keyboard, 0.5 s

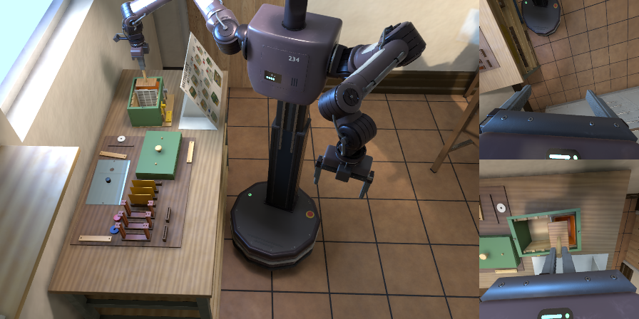R -452 1155 1504, 0 100 0, -1 0 100, 11. L 257 861 614, 0 100 0, 93 0 -37, 110. Base. Camera 2266, 0 77 63, 100 1 0

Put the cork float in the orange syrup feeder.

R> a6 w19 q1 x3
